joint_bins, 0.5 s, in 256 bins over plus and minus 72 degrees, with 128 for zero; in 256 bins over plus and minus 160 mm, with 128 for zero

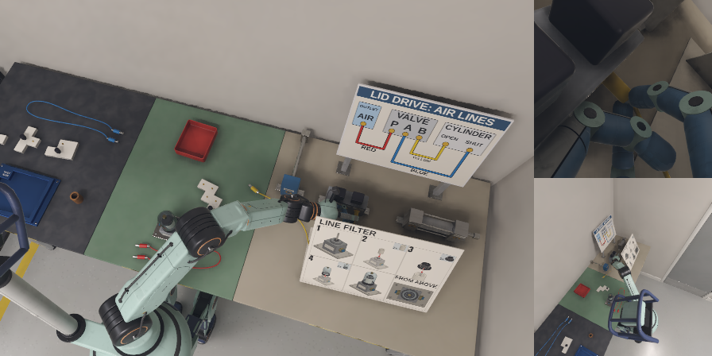R joints 40 40 85 -115 28 -137, 479 -587 51, 29 -86 -42, -93 -35 9, 22, tips 0 28 97, 4 12 142, -14 8 146. Torso joints 154. Base. Camera -7 -423 1408, 37 11 -92, 28 -96 0

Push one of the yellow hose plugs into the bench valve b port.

132 125 136 115 127 141 27 128 132 126 127 129 128 127 130 129 128 129 128 128
